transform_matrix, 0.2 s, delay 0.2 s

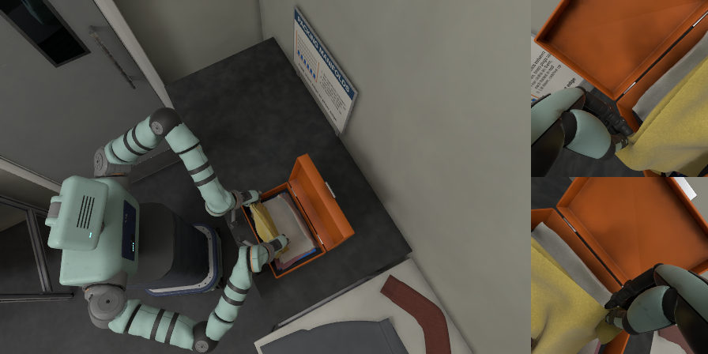R 609 -90 164, 3 1 -100, 90 43 3, 0, tips 12 37 104, 19 47 106, 4 45 106. L 534 72 158, 3 2 -100, -90 -42 -4, 0, tips 8 -40 101, 17 -44 104, 3 -53 104. Base. Camera 627 -246 1319, -3 33 -94, 99 -10 -7
right matrix: -0.427 0.904 0.025 0.609 0.904 0.427 0.015 -0.090 0.002 0.029 -1.000 0.164; gripper: 0.000; thumb: 0.012 0.037 0.104; index: 0.019 0.047 0.106; middle: 0.004 0.045 0.106
left matrix: 0.425 -0.905 0.033 0.534 -0.905 -0.425 0.020 0.072 -0.004 -0.038 -0.999 0.158; gripper: 0.000; thumb: 0.008 -0.040 0.101; index: 0.017 -0.044 0.104; middle: 0.003 -0.053 0.104
base: 0.000 0.000 0.000

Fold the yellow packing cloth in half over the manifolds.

right matrix: -0.427 0.904 0.025 0.609 0.904 0.426 0.015 -0.089 0.003 0.029 -1.000 0.164; thumb: 0.014 0.048 0.099; index: 0.017 0.036 0.102; middle: 0.004 0.040 0.102
left matrix: 0.425 -0.904 0.031 0.533 -0.905 -0.425 0.021 0.074 -0.005 -0.037 -0.999 0.157; thumb: 0.016 -0.058 0.091; index: 0.017 -0.030 0.096; middle: 0.004 -0.047 0.101
